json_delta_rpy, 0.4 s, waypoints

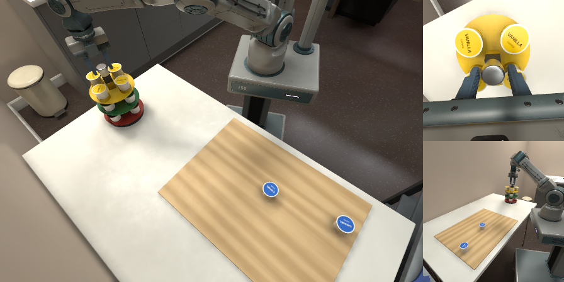R 349 -534 236, -1 -1 -100, -72 69 0, 44. Base. Camera 862 5 743, -52 -16 -84, -26 97 -3

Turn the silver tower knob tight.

{"arm": {"position": {"x": 0.5, "y": -0.4, "z": -0.2}, "rotation": {"roll": 0.5, "pitch": 0.2, "yaw": 49.8}}, "base": {"forward": 0.1, "left": 0.0, "turn_left": 0.0}}
